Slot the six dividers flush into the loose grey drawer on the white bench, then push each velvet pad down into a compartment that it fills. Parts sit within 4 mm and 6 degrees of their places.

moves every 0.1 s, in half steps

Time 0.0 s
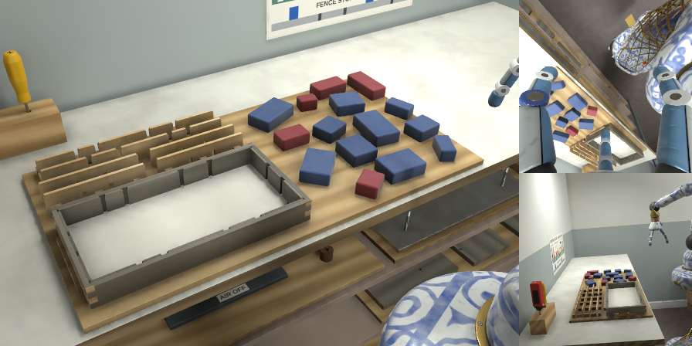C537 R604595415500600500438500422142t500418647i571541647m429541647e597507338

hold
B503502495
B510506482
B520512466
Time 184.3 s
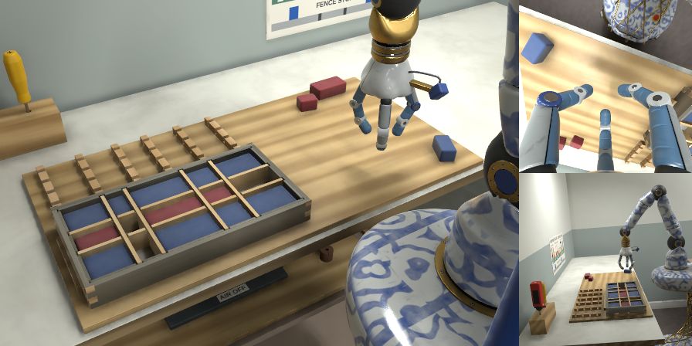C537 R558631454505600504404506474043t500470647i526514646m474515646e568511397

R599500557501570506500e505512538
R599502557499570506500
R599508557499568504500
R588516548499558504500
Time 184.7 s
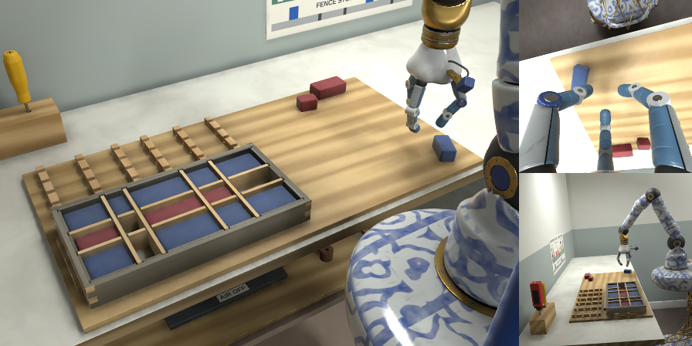C537 R576632465502600501402501521043t500470647i526515646m474515646e570514407

R572526539500542502500
R548530526502524500500
R524530513502510500500
R507520504
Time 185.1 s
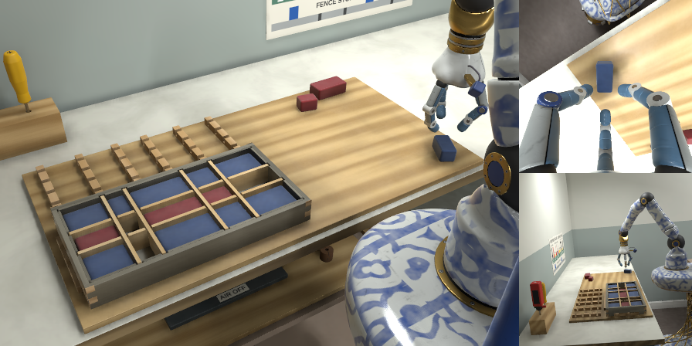C537 R590638473500600500412500547043t500470647i526515646m474515646e572520417

R502508502
hold
hold
hold
R500506500
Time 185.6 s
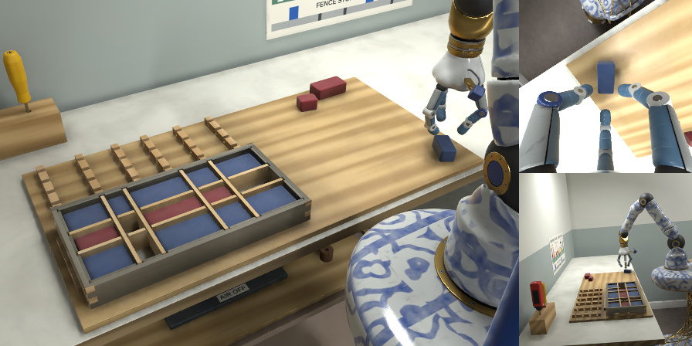C537 R590639473500600500412500547043t500470647i526515646m474515646e572520418

R500514500
R500522500
R500526500
R500526498
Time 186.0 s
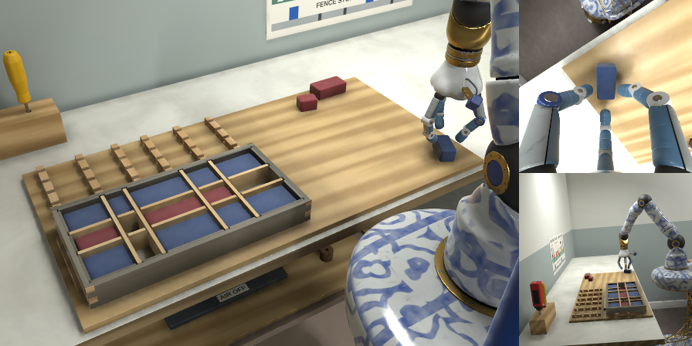C537 R590644473500600500412500547043t500470647i526515646m474515646e573522421

R500522498t500503500i498499500m502499500
R500516500t500508500i493496500m507496500
R500510500t500503500i498499500m502499500
Rt500504498i494497498m505497498
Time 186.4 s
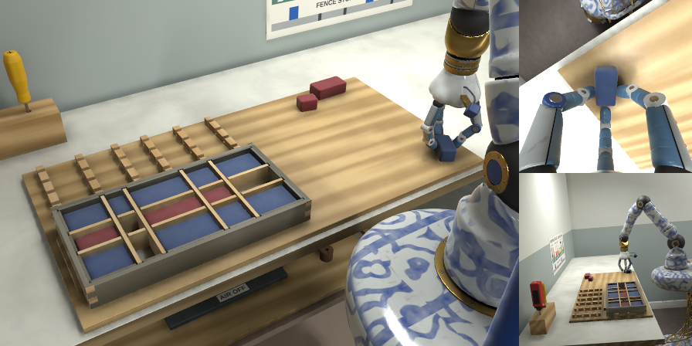C537 R591648473500600500412500547035t500475647i522513647m478513646e573524423

Rt500507496i490494495m509495496
Rt500511496i486491494m513493495
Ri489491495
Rm506497498
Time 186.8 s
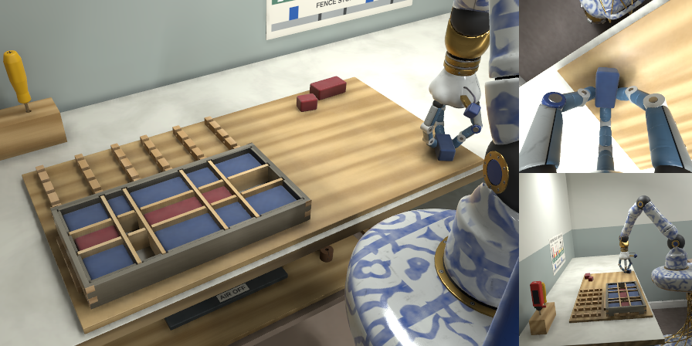C537 R591648473500600500412500547026t500477646i519513645m485508643e573524423

Rt500508498i493491497m503498499
R500498500t500506498i495491497m501499499
R500482500
R498464500m501499499
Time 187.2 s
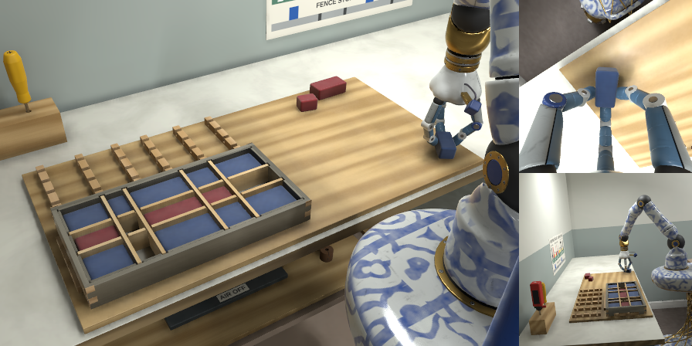C537 R590645473500600500412500547027t500477646i520513646m485509643e573523422

R493440496i495491497
R480428490
R445440471500498500500t500508497i494490496m502498499
R409460453498494500500t500509496i492490495m504497498
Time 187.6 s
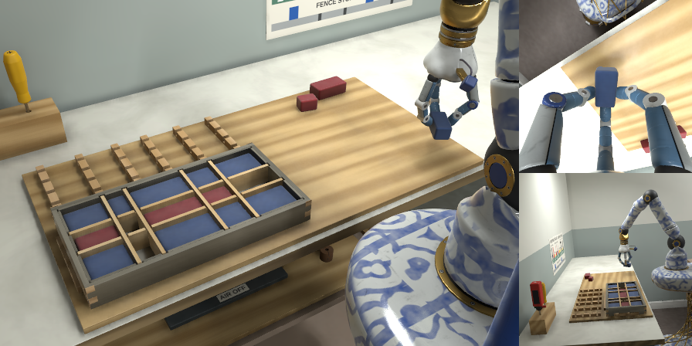C537 R582632468500600501411500546027t500476646i520512646m485508643e571516411

R391480443498492500500t500510496i490489495m505497498
R387494441498490502500
R387500441498486502500i491488494
R386500440500486502500
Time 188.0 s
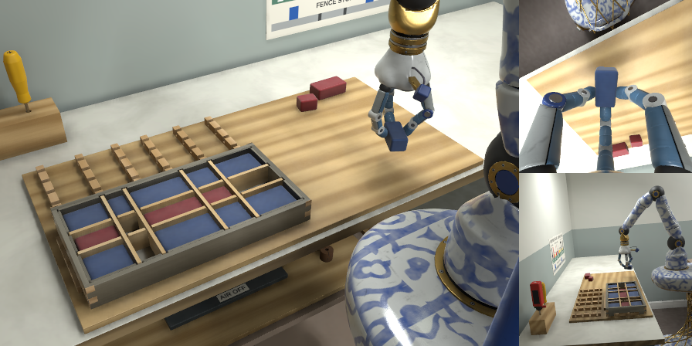C537 R558630455500600501408500538026t500477646i520512646m486508643e567511398

R386498440500486502500
R386500440498486502500
R386500440498486502500
R386500440500486502500
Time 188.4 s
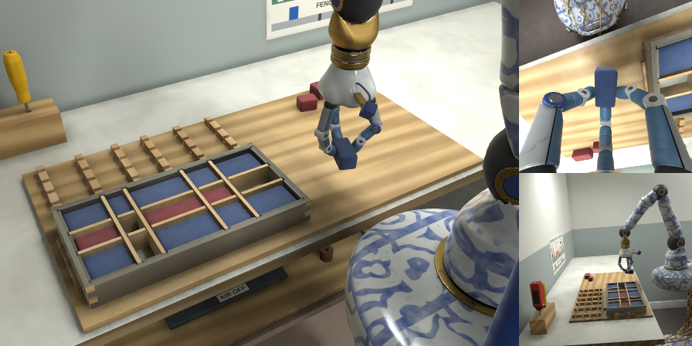C537 R533630441500600501404500528026t500477646i520512646m486508643e563510392

R386500440500486502500
R386500440498486502500
R386500440498486502500e453510489
R386502438500486502500
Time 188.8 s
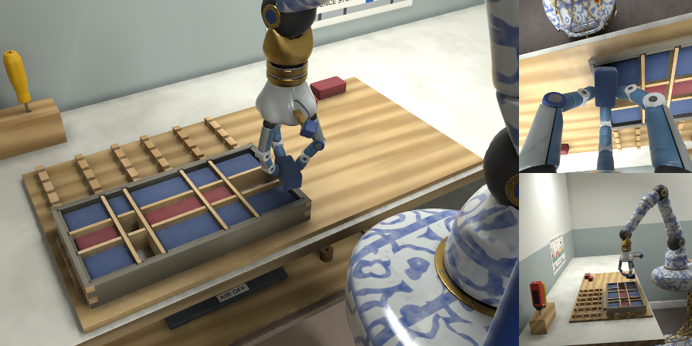C537 R509630427501600500402501518026t500477646i520512646m486508643e554512389

R384502438500486502500
R386500440500486502500i491488494m502497498
R386500440500486502500
R386502440498486502500
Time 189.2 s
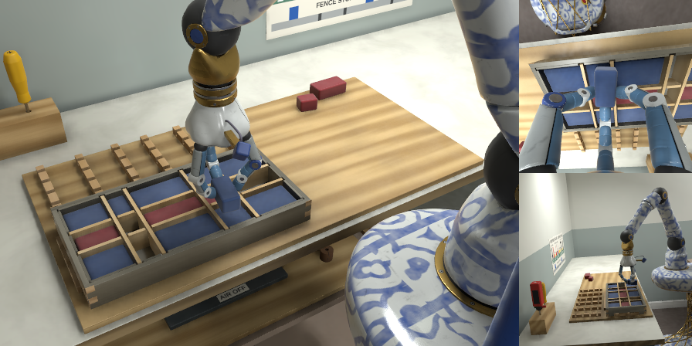C537 R487630415501600501400501509026t500476646i520512646m486508643e542516387

R387502441498486502500
R393504444499488504500
R408508451499490504500
R426514461500494502500i492487494m502498499
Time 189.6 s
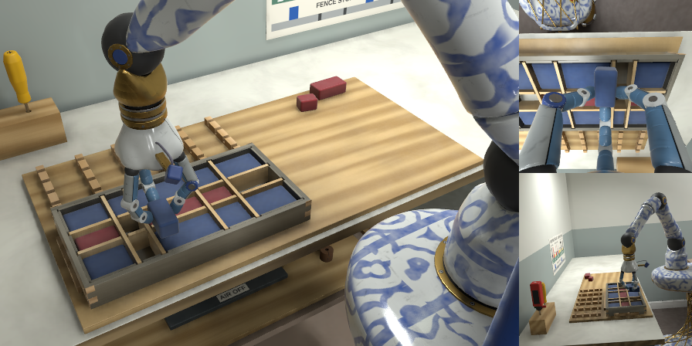C537 R463631401501600500400501500026t500476646i520512646m486508643e529523385

R452520476
R474520487
R489512496
hold
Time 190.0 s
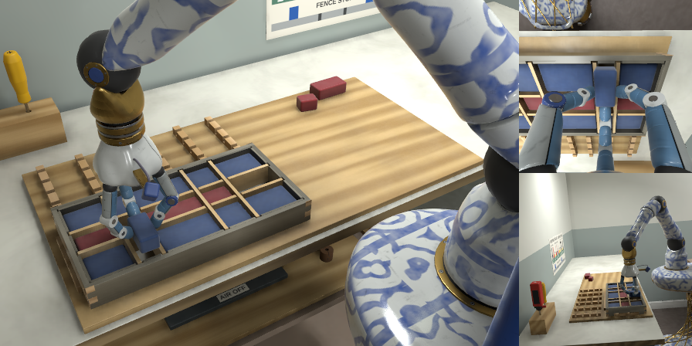C537 R457635399500600500400500499026t500476646i521511646m486507643e524528384

hold
hold
R500504500498498500500
R498510500
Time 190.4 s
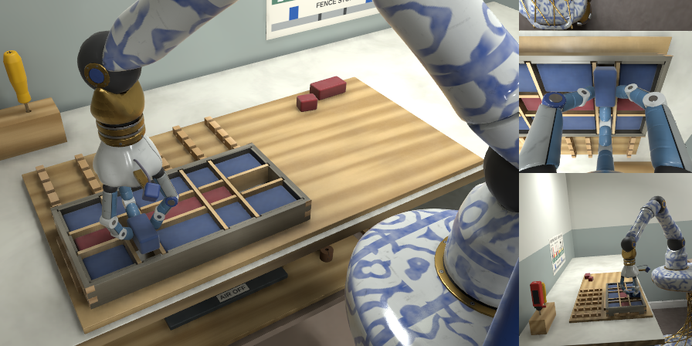C537 R457635399500600500400500498026t500476646i521511646m486507643e523528384

R498512500
R500512500t500507497i492492496m501499499
R500512500t500503499i497497499m500499500
R500508502t500499500i501500500m499500500
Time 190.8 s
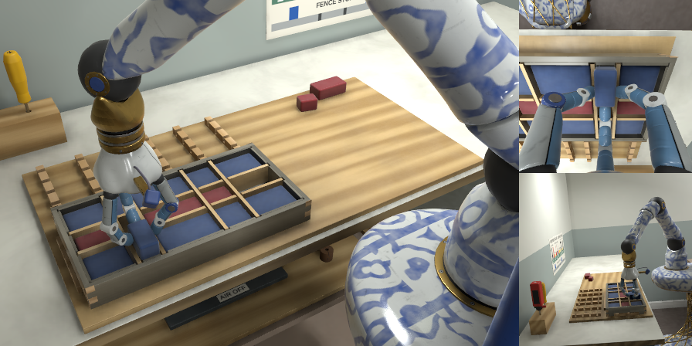C537 R457638399500600499400500498027t500475646i521512646m486507643e522529385

R500508500t500499500i502500500m499501500
R500508500t500498500i502500500m498501500
Rt500498500i502501500m497502500
Rt500497500i502501500
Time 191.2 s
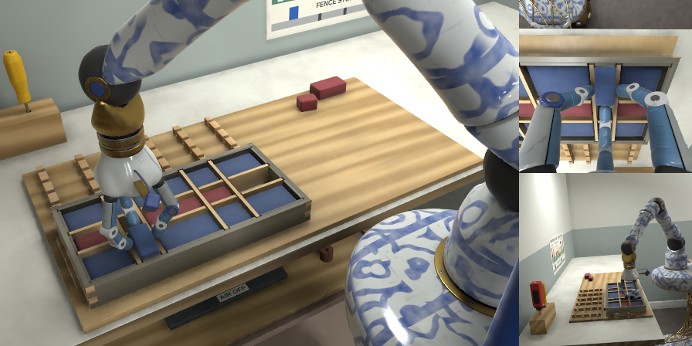C537 R457639399500600499400500498032t500473646i524513646m484509643e521530385

R502500500
Ri501501500m495503502
Ri501501500m494504503
Ri501501500m494504503
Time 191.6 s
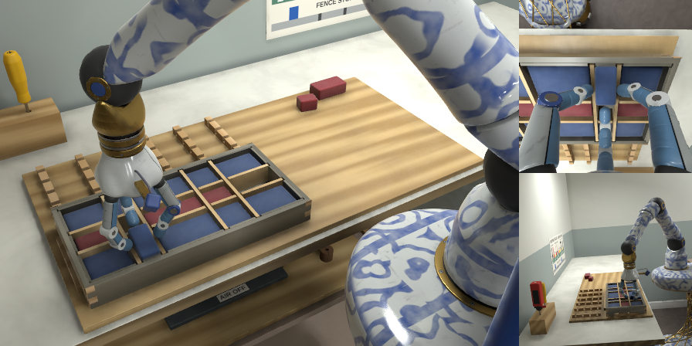C537 R457639399500600499400500498039t500471646i525514646m479512645e521530385

R500494500m495503502
R500484500i500501500m497502501
R503478496498500500500t500499500
R506478489491500496500
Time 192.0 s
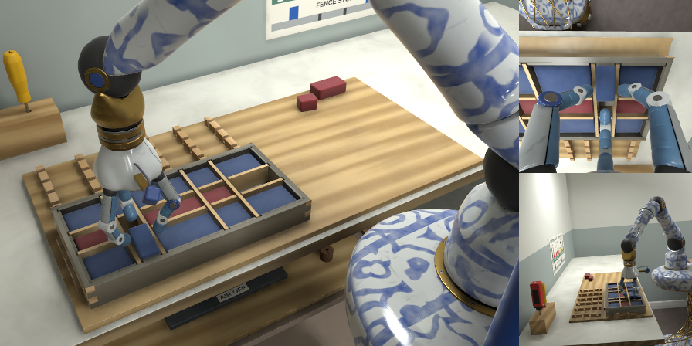C537 R457636398501600498400501498042t500471646i525515646m475514646e523529385

R512482480484500491500
R518488471476500487500
R521496467475500485500e491512515
R518502471475500485500
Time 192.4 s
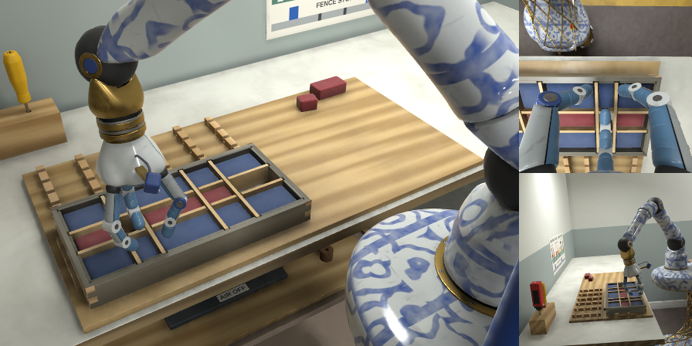C537 R462634391511598482401511497043t500470647i525515646m475514646e523530388

R511510478480500490500
R506518489
R503516496496500497500
R502508498
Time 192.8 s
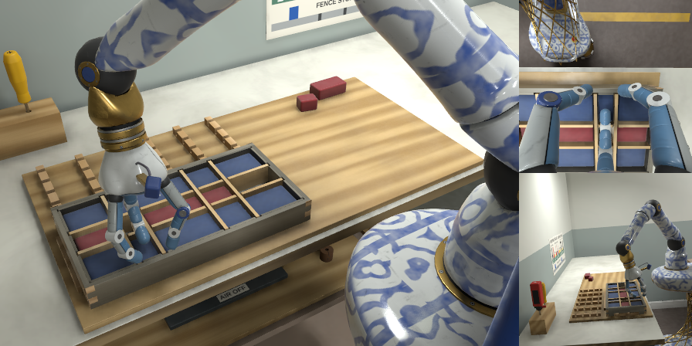C537 R463637389515596475401514496043t500470647i525515646m475514646e520533390

hold
hold
hold
R503486507
R509474518502496502500
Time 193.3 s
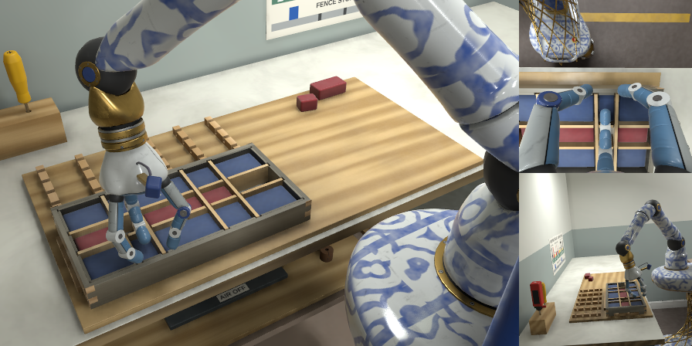C537 R463637389515596475401515496043t500470647i525515646m475514646e521532391

R521472539501490504500
R533476560501482506500
R545486582502474509500
R552494598502470511500
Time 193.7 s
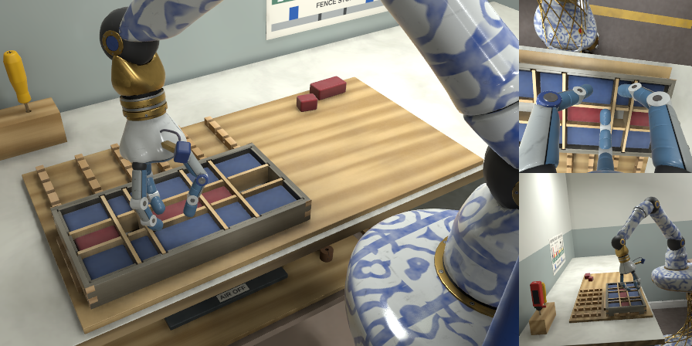C537 R470631402513597478402509484043t500470647i525515646m475514646e527528395

R554496605502466511500
R556498605504466509500
R556500605504466509500
R556500605504464509500
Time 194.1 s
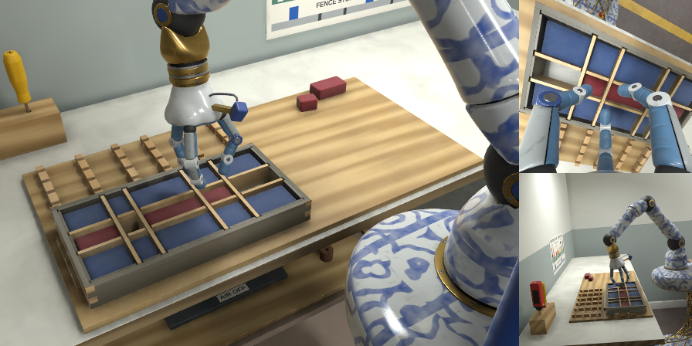C537 R481631426510598482409502459043t500470647i525515646m475514646e535526404

R558500606504464509500
R558498606506466509500
R556498605507466507500
R556500605507464507500e523510537
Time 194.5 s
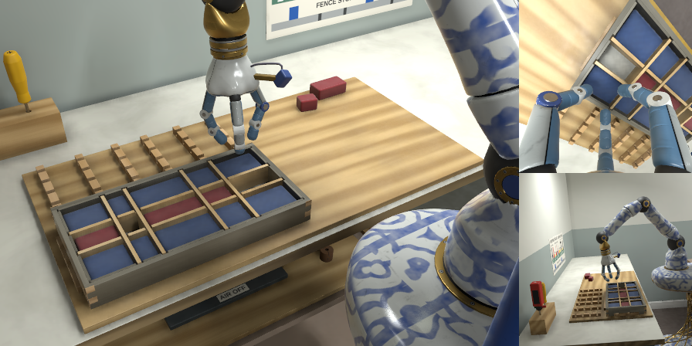C537 R492631447507599487421498439043t500470647i525515646m475514646e542527413

R556500605507464507500e523512537
R556500605507466507500
R556500605507466505500
R556500605507464505500
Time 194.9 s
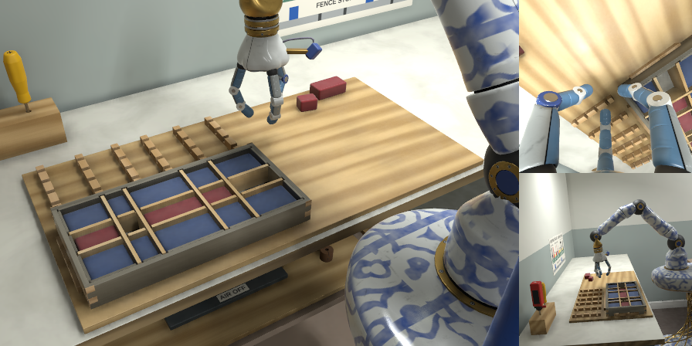C537 R505631474505600493443496418043t500470647i525515646m475514646e548531423

R556500605507464505500
R558500606507466505500
R555504603507468505500
R552510596507470504500
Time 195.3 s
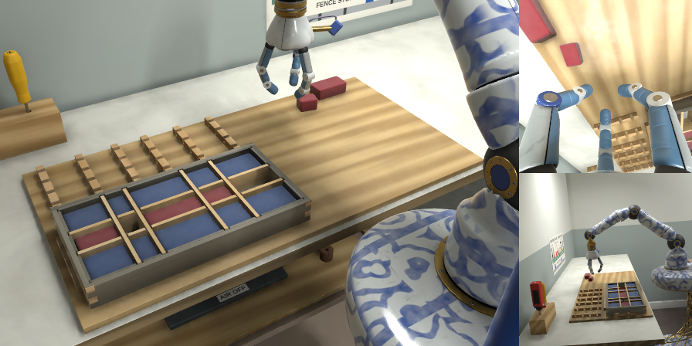C537 R516631495502600497464498407043t500470647i525515646m475514646e555539434

R541522578505478503500
R531530557504486501500
R518530534504492501500
R505526515
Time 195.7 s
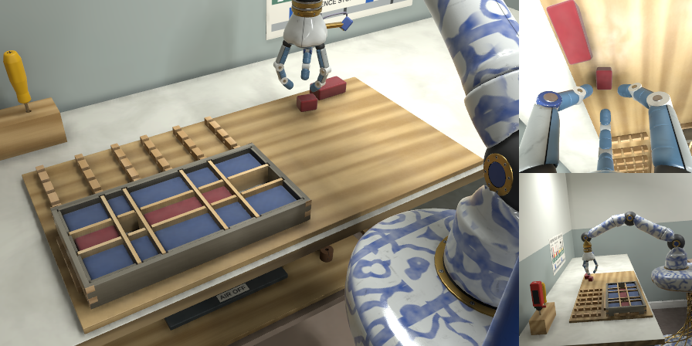C537 R524637511500600499480499402043t500470647i525515646m475514646e558548442

R501514504
R500504500
hold
hold
